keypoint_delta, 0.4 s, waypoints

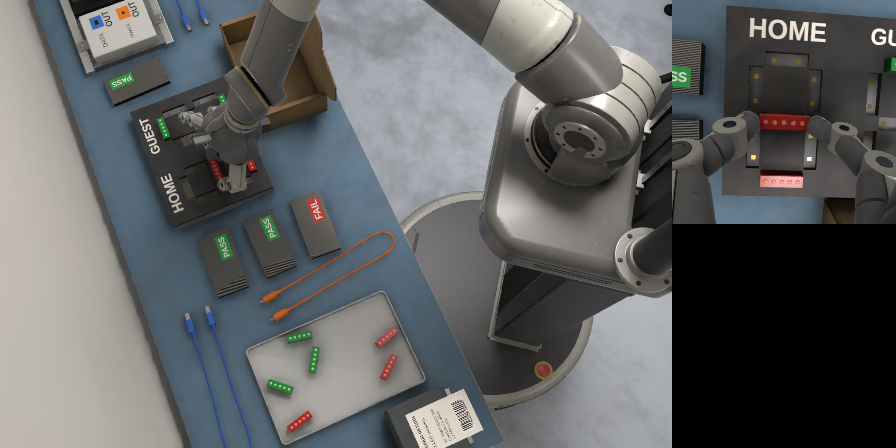R -231 1294 536, -36 93 -13, -40 -3 92, 43, tips 0 -34 176, 30 119 162, 0 32 178, -30 120 161. Camera 1365, 0 95 31, 100 0 0

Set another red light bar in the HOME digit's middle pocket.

R499511500494499513506500487t500507498i500508494m500489497r500507494
